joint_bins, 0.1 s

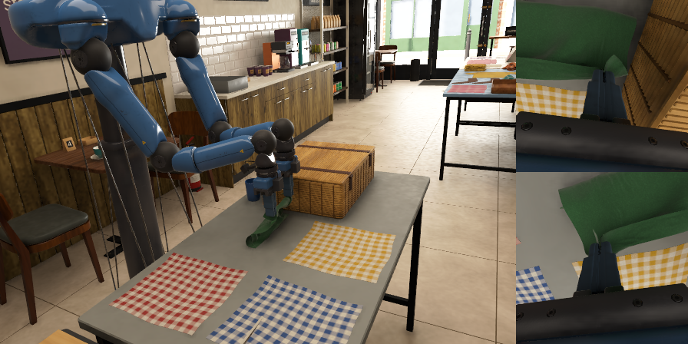R joints -18 25 80 -1 -102 18, 567 -62 910, 4 0 -100, 0 100 0, 2. L joints -14 20 86 -1 -104 13, 548 103 906, 4 0 -100, 0 100 0, 2. Torso joints 740. Base. Camera 1115 -1030 1451, -49 80 -34, 87 49 -7

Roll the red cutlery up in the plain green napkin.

129 131 120 129 130 128 0 128 130 122 128 129 128 0 128 128 128 128
